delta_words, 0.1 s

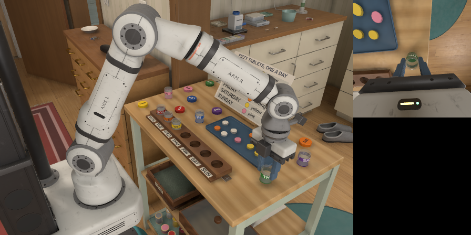R 242 580 612, 0 100 0, 55 0 -84, 34. Base. Camera 627, -1 54 84, 100 2 0

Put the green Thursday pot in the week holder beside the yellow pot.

R left 31 up 19 away 26 close 6 B500500500
